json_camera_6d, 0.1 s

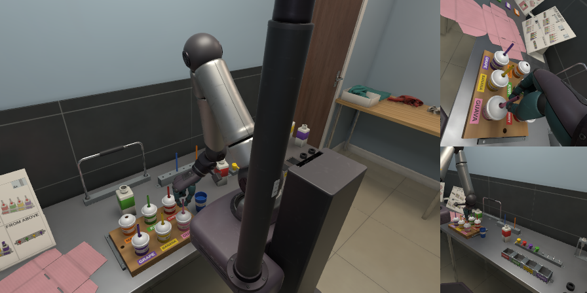R -136 212 939, -10 87 49, -93 9 -35, 0, tips 15 39 124, 16 57 125, 7 45 63, -10 42 56, -22 42 51. Base. Camera 828, 5 -85 -52
{"arm": {"position": [-0.136, 0.212, 0.939], "rotation": [0.343, 0.493, -0.800, -0.934, 0.086, -0.347], "gripper": 0.000, "thumb": [0.015, 0.039, 0.124], "index": [0.016, 0.057, 0.125], "middle": [0.007, 0.045, 0.063], "ring": [-0.010, 0.042, 0.056], "little": [-0.022, 0.042, 0.051]}, "base": [0.000, 0.000, 0.000]}

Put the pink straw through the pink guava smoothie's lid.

{"arm": {"position": [-0.136, 0.225, 0.946], "rotation": [0.341, 0.496, -0.799, -0.934, 0.085, -0.346], "gripper": 0.000, "thumb": [0.016, 0.047, 0.122], "index": [0.017, 0.048, 0.122], "middle": [0.007, 0.044, 0.064], "ring": [-0.010, 0.043, 0.055], "little": [-0.021, 0.041, 0.052]}, "base": [0.000, 0.000, 0.000]}
